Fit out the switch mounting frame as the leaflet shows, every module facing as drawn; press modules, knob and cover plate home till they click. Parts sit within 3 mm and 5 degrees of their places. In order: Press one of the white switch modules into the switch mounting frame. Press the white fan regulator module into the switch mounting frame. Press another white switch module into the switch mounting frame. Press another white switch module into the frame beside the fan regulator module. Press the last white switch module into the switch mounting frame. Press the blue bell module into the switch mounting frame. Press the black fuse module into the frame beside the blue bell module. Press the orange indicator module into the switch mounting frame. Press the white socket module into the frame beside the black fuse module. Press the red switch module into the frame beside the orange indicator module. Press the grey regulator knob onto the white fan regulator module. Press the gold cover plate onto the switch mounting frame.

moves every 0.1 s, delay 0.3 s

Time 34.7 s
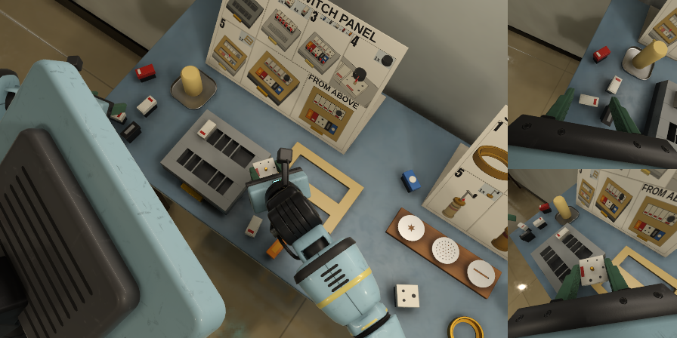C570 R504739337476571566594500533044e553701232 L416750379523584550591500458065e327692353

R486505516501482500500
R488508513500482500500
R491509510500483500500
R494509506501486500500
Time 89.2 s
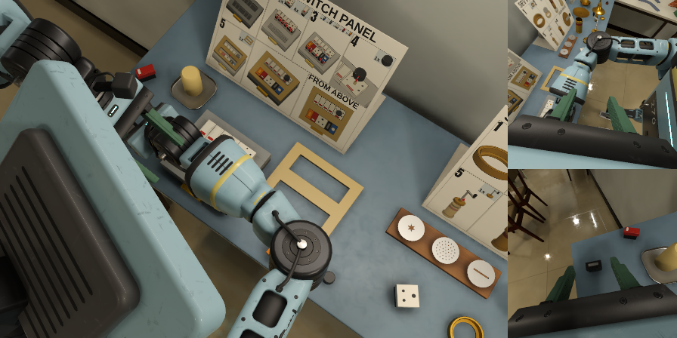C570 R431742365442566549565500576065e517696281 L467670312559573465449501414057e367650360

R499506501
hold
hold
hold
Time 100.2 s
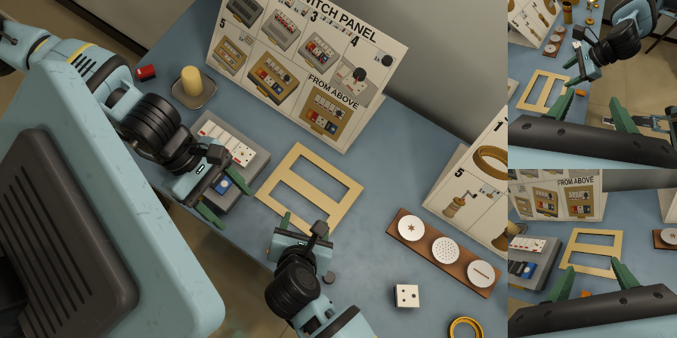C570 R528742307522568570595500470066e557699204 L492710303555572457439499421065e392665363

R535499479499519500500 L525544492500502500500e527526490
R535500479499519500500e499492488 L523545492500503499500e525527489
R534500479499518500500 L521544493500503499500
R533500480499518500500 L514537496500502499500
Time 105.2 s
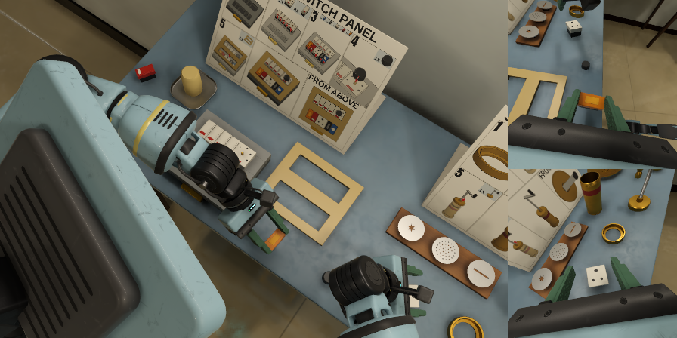C570 R582748272571571498497500400066e556698199 L509748298553571453433500426044e412692356

L464495535499499500500e455498512
L465496535500499500500
L464496535500499500500
L464496535500499500500
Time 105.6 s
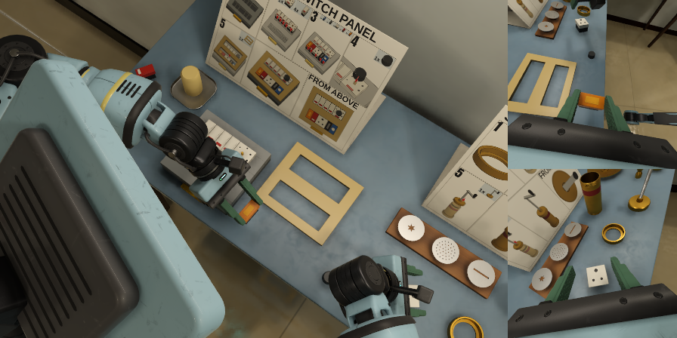C570 R581748272571571498497500400066e556699199 L495742313554571454435500424044e394688364

L464497536500499500500
L464499535500498500500
L464502535e463499496
L467506533500499500500
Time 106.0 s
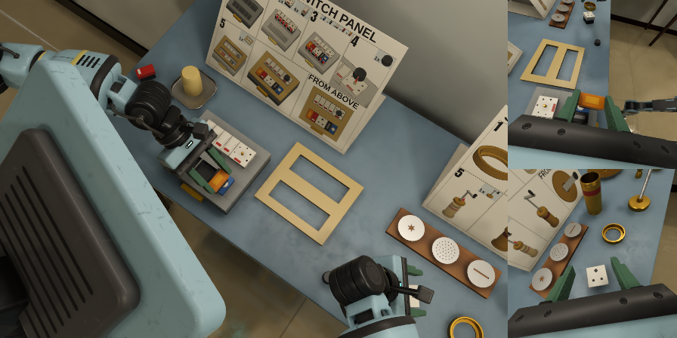C570 R582748272571571498497500400066e556699199 L479740328555570455437500423044e374689366

L476512524500498501500
L486517514
L495513506
L499506502500500500500
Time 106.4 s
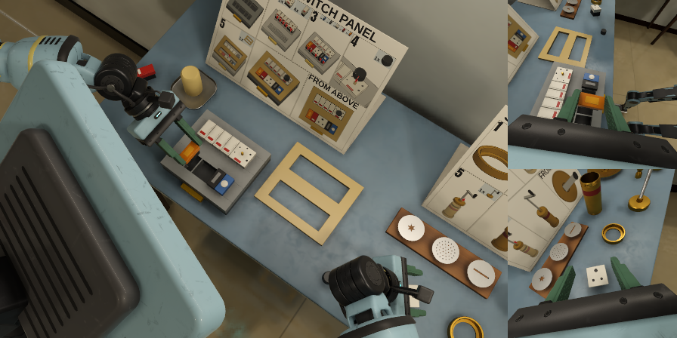C570 R581748272571571498497500400066e556699199 L464741344557570456438500421044e356690365

hold
hold
hold
hold
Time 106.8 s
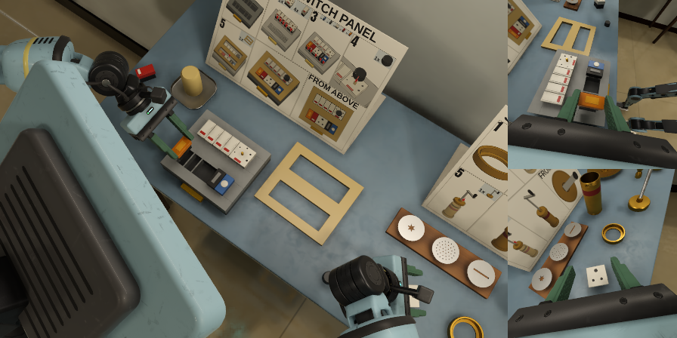C570 R582748272571571498497500400066e556699199 L460746348557570457439500421044e354692364

hold
L501504499499500500500
L501509499498501500500
L500512500
L500512500
L500511500
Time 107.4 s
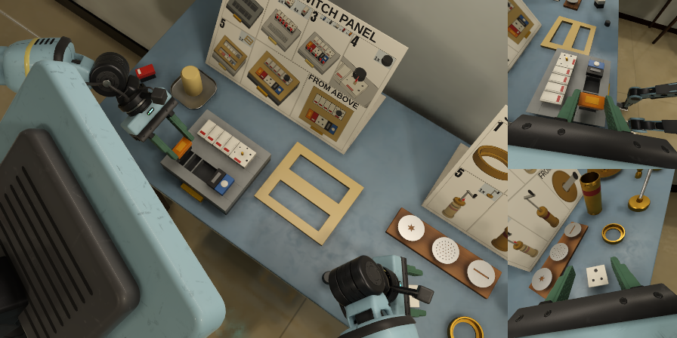C570 R581748272571571498497500400066e556699199 L460747347556570456439499421044e354693364

L500508500
L500506500
L500505500
L500505500
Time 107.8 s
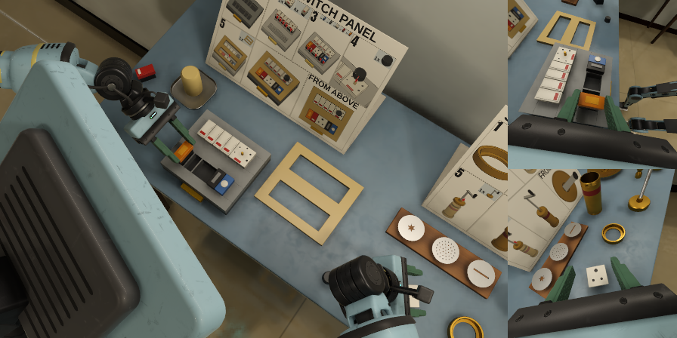C570 R581748272571571498497500400066e556699199 L460752347556569455439498421044e355696364

L500505500
L500503500
hold
hold
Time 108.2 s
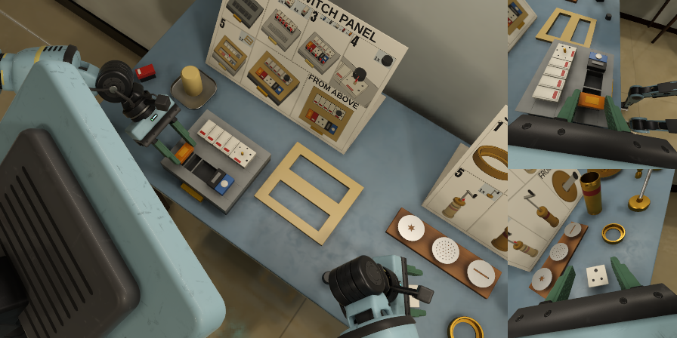C570 R581748272571571498497500400066e556699199 L460754347556569455439498421044e355697364

L500505500
L500508500
L500510500
L500511500
L500512500
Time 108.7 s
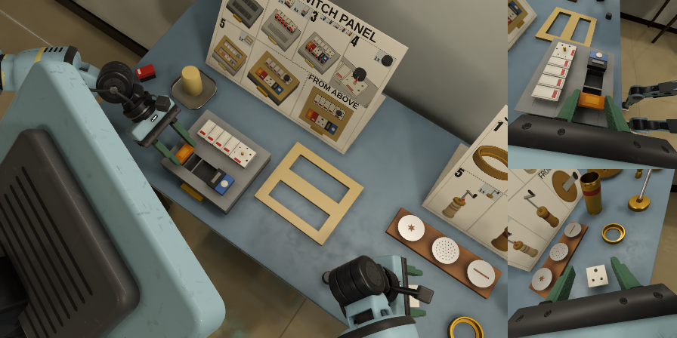C570 R581748272571571498497500400066e556699199 L460755347556569455439499421044e355697364

L500513500
L500511500
L500512500
hold
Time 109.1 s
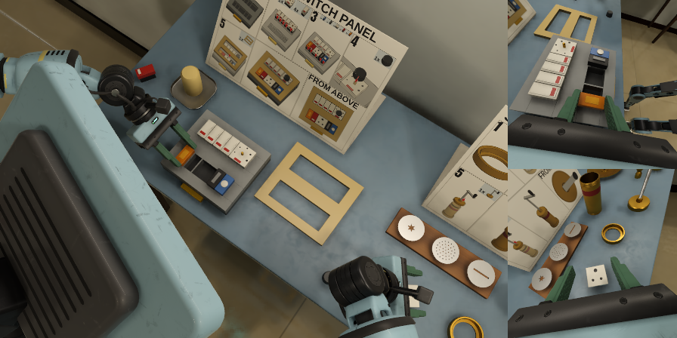C570 R581748272571571498497500400066e556699199 L460758347557569455439499421044e355699363

hold
L500506500
L500500500
L500499500
L500499500500500501500
